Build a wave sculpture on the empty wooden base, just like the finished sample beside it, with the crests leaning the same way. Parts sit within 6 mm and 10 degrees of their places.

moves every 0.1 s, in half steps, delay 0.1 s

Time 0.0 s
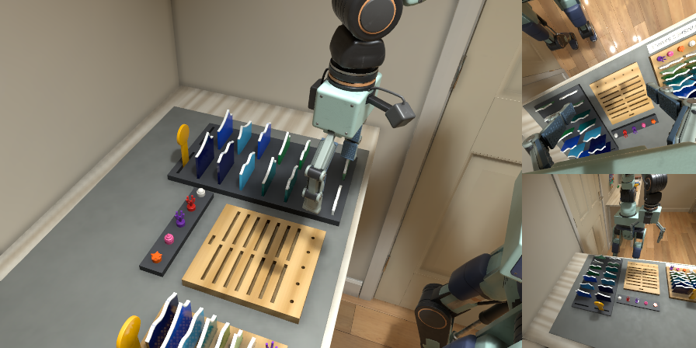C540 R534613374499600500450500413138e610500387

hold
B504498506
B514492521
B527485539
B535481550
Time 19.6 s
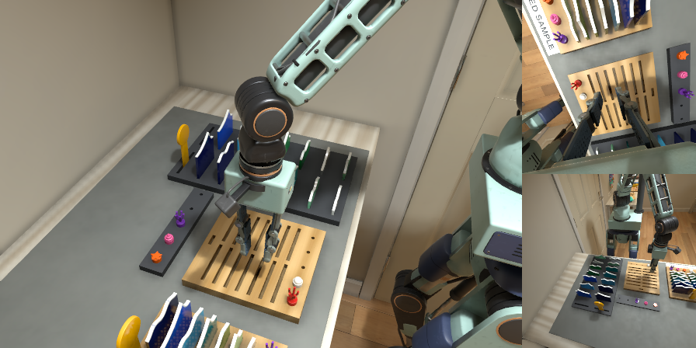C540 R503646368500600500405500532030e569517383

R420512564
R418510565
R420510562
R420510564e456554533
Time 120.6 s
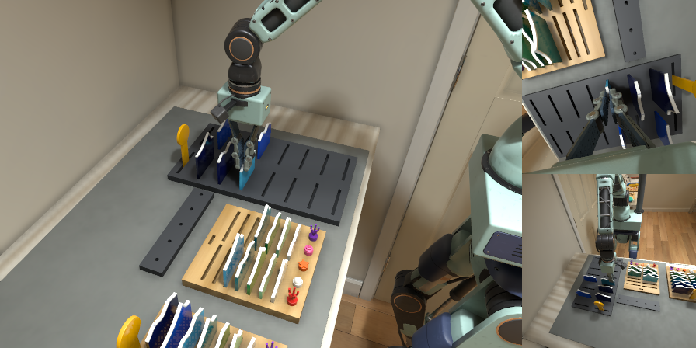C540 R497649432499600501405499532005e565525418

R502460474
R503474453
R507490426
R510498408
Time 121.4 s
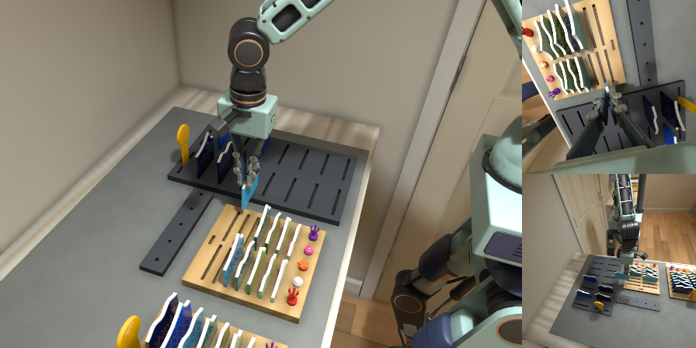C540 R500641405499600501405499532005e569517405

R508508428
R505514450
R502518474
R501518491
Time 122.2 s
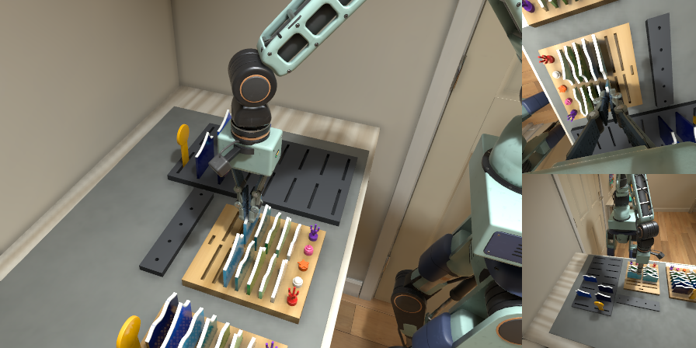C540 R501645388499600500405499532005e567518397

R500508500
R502518499
R500524500
R500522500
R500512500
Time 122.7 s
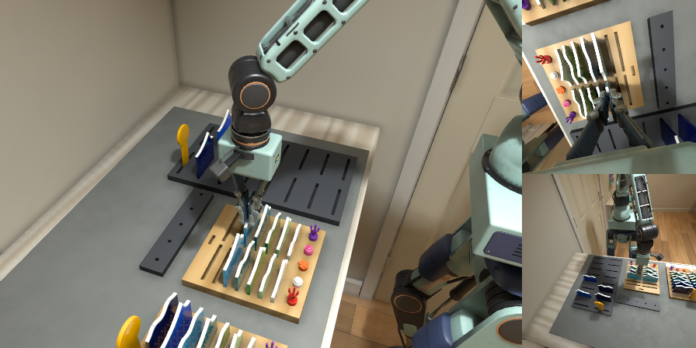C540 R501649388499600500405499532005e565520397

hold
hold
R500502500500500500510
R500502500500500500503
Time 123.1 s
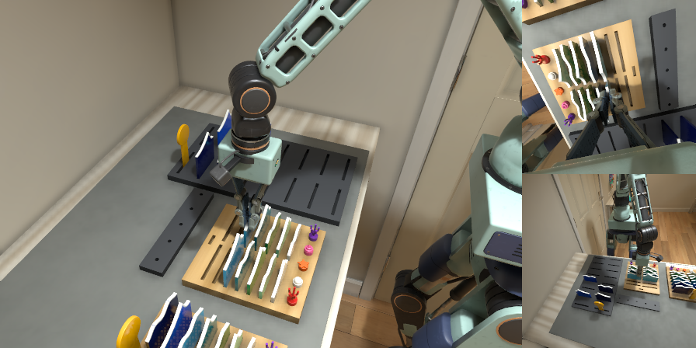C540 R501650388499600500405499532005e565520396

R500502500500500500506
hold
R500492500
R500480500
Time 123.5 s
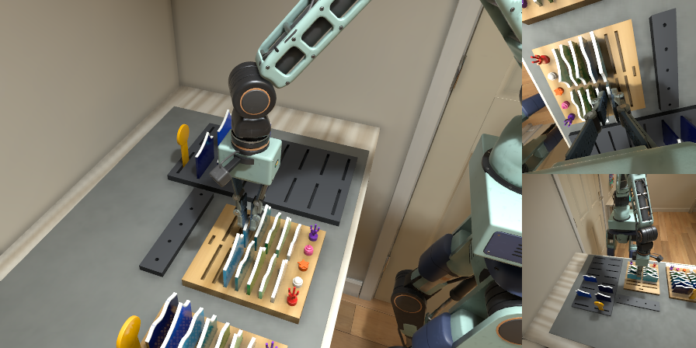C540 R501650388499600500405499532012e564520396

R501468508
R501462523
R503464541
R505472559
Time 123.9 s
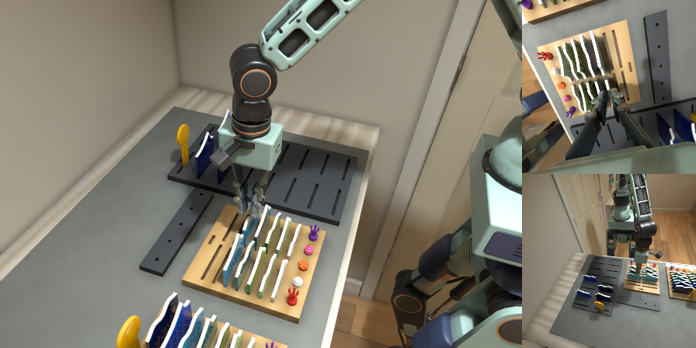C540 R501643391499600500405499532012e568517397

R505480578500500500510e516492541
R507492592
R508498601
R509502602
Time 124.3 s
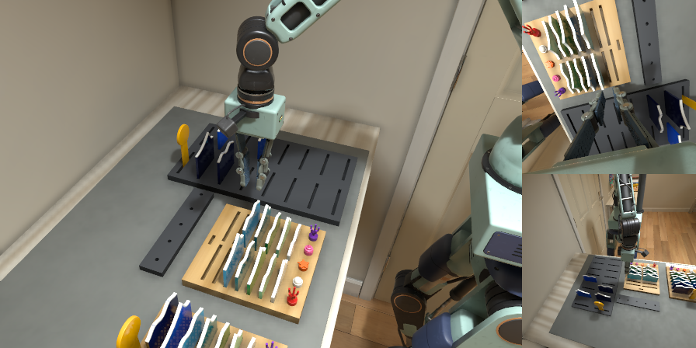C540 R503640409499600500405499532022e572515405

R509504602
R509504602
R507502603
R507502603
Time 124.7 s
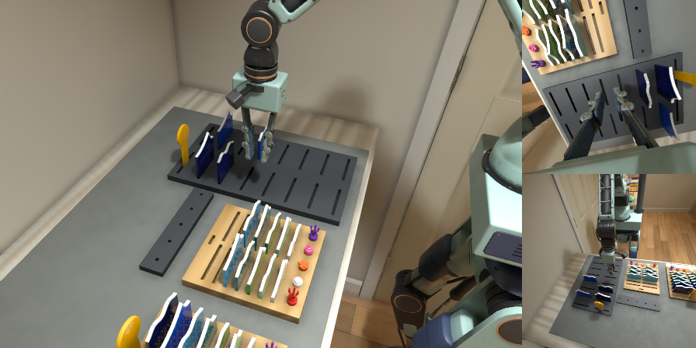C540 R505640432499600500405499532022e573516415

R509502602e504516551
R509504598
R507506584
R505510566
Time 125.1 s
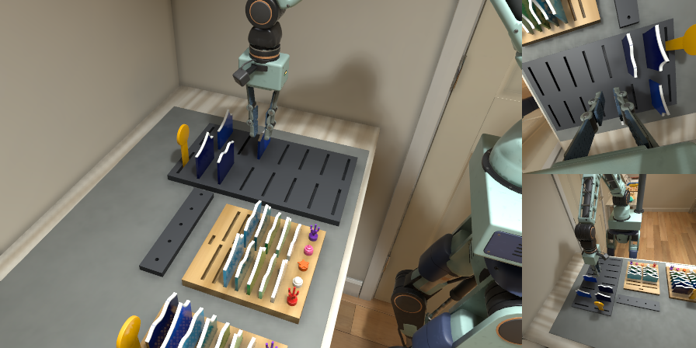C540 R507641453499600500405499532022e574520426

R502514544
R501518523
R500516506
hold
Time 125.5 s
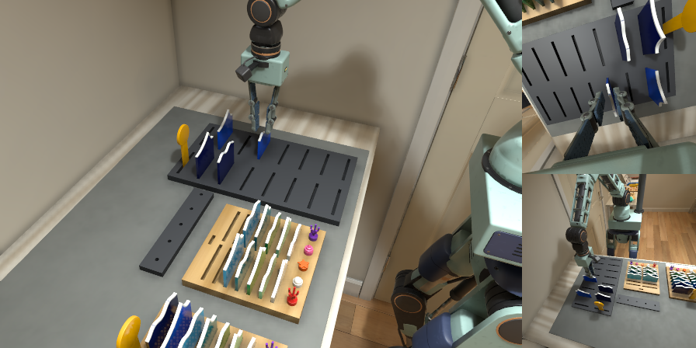C540 R508644461499600500405499532022e573524431

hold
hold
R499510498
R499520498
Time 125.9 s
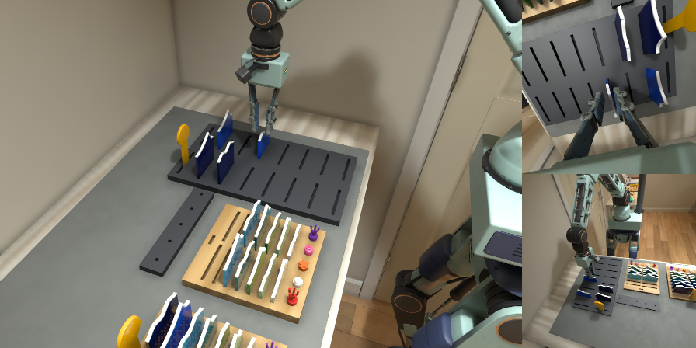C540 R508645461499600501405499532022e573524431

R500524500
R501518502
R500510500
hold
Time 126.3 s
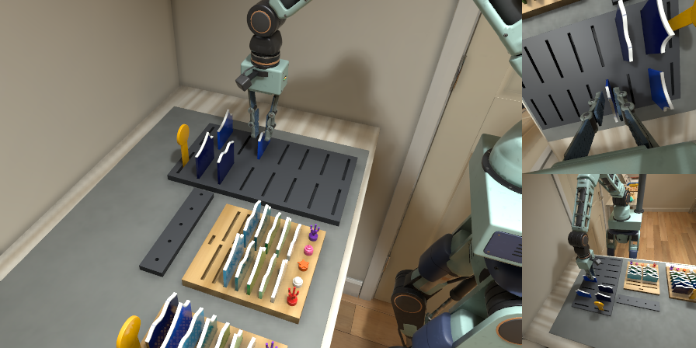C540 R508649461499600501405499532022e571526431

R500500500
R500500500500500500478
hold
R500500500
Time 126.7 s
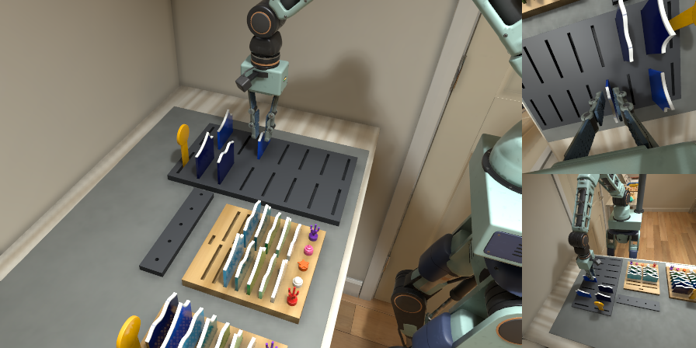C540 R508649461499600501405499532016e571526431

hold
hold
hold
hold
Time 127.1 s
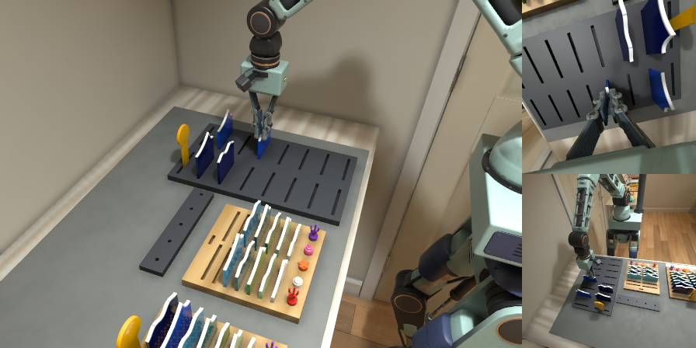C540 R508650461499600501405499532005e571526432

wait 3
R500486500
R500470500
R499456498
R499450490
